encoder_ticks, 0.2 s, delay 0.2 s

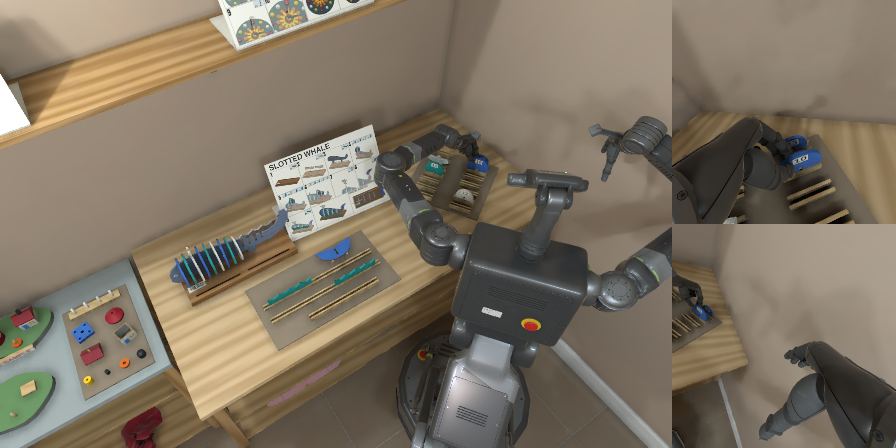R joints 123 40 -59 110 89 -115 68, 409 -157 397, 0 0 -100, 100 0 0, 96, tips 15 -12 123, 21 106 124, 4 106 125, -13 107 122, -28 104 102. L joints 95 46 -96 74 100 -37 27, 661 205 72, -4 -45 -89, -99 10 0, 2, tips 15 -36 124, 24 -54 125, 6 -54 125, -10 -40 64, -21 -39 58. Torso joints 203. Base. Camera -738 172 1360, 56 26 -79, 37 -93 -4
3451,2500,1375,3304,3064,740,2823,96,15,-12,123,21,106,124,4,106,125,-13,107,122,-28,104,102,3131,2566,954,2891,3185,1622,2354,2,15,-36,124,24,-54,125,6,-54,125,-10,-40,64,-21,-39,58,203,0,0,2048

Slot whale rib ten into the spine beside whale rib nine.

3451,2500,1375,3304,3064,740,2823,96,15,-12,123,21,106,124,4,106,125,-13,107,122,-28,104,102,3141,2569,956,2897,3183,1611,2360,0,17,-50,119,22,-48,122,6,-48,122,-10,-40,60,-21,-40,54,203,0,0,2048
